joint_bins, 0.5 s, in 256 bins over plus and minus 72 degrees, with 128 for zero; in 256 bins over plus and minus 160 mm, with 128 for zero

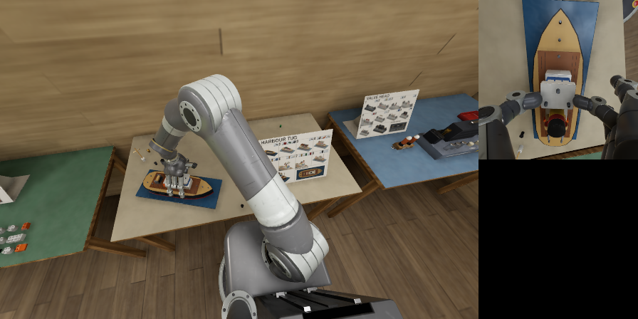R joints -35 43 12 100 -24 45 -122, 467 389 148, 0 0 -100, -96 28 0, 47, tips 0 -37 158, 30 95 176, 0 33 160, -30 95 177. Torso joints 888. Base. Camera 11 148 926, 57 -7 -82, -12 -99 0

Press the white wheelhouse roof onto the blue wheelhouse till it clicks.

128 127 128 129 128 129 128 53 128 128 128 128 128 128 128 128 128 128 128 128 128 128 128 128
